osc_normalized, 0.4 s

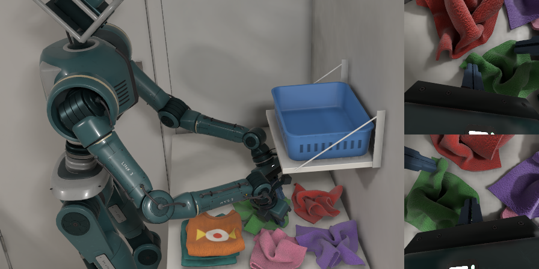R 559 -146 778, 33 33 -89, 71 -71 0, 4. L 579 -19 780, 33 -33 -88, -70 -71 0, 0. Base. Camera 367 -1516 1845, -1 88 -48, 100 -3 -8

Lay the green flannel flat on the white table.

[0.000, 0.000, 0.000, 0.000, 0.000, 0.000, 0.89, 0.001, -0.002, 0.050, 0.003, 0.004, -0.001, 0.91, 0.000, 0.000, 0.000]
